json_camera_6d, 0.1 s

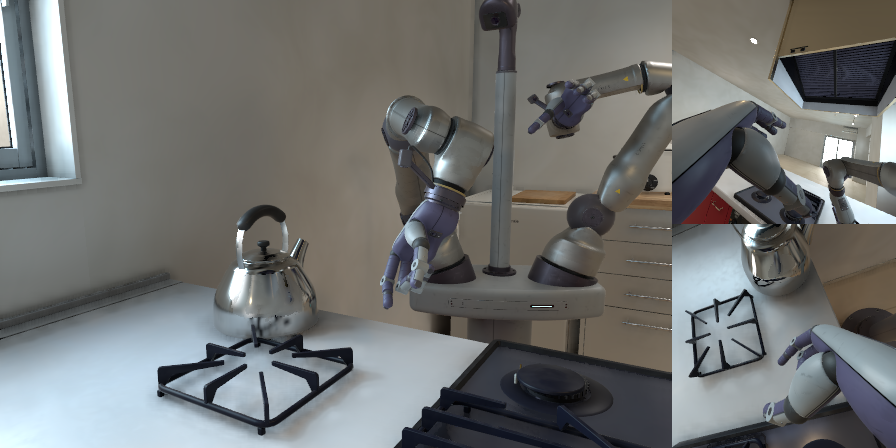R 100 101 808, -21 77 -60, -34 52 78, 35, tips 17 9 137, 26 85 138, 5 36 99, -11 31 88. L 462 -244 1153, -67 40 -62, -38 53 76, 106, tips 17 12 136, 28 -115 137, 6 -116 138, -18 -116 134. Camera 361, -2 -98 -17
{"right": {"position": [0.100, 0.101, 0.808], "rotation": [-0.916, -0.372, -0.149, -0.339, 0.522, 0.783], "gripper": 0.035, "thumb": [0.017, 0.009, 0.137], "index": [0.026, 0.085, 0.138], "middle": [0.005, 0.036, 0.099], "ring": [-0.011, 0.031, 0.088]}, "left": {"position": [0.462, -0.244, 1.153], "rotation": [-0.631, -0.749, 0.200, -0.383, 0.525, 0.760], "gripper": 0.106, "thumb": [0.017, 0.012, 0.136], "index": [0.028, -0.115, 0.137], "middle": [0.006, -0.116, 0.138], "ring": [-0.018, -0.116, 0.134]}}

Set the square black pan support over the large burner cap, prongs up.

{"right": {"position": [0.050, 0.107, 0.802], "rotation": [-0.875, -0.416, -0.248, -0.435, 0.451, 0.780], "gripper": 0.021, "thumb": [0.017, 0.020, 0.137], "index": [0.025, 0.073, 0.138], "middle": [0.005, 0.037, 0.099], "ring": [-0.011, 0.031, 0.088]}, "left": {"position": [0.461, -0.244, 1.153], "rotation": [-0.631, -0.749, 0.200, -0.383, 0.525, 0.760], "gripper": 0.106, "thumb": [0.017, 0.012, 0.136], "index": [0.028, -0.115, 0.137], "middle": [0.006, -0.116, 0.138], "ring": [-0.018, -0.116, 0.134]}}
